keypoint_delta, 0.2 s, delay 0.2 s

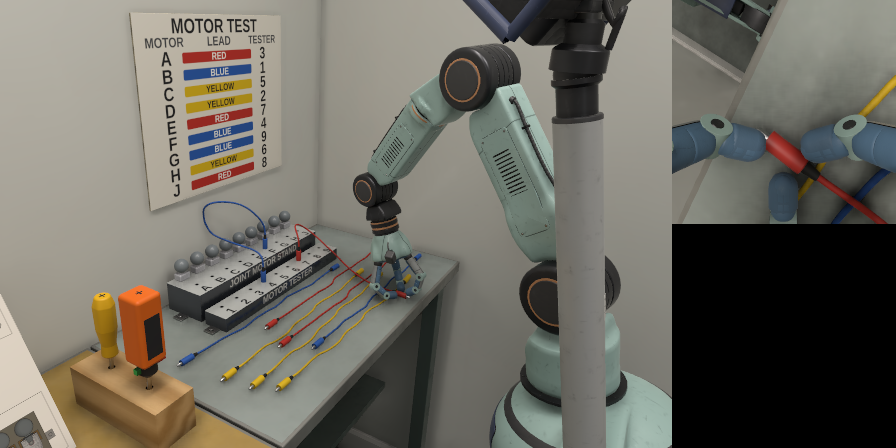R 166 583 1045, 28 94 -19, -78 34 53, 24, tips 0 -20 133, 17 9 132, -18 10 132. Base. Camera 587, 1 37 93, 100 -3 0

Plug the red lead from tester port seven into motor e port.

R499502498504498496497502501t500500500i500501501m500501501 B500500500
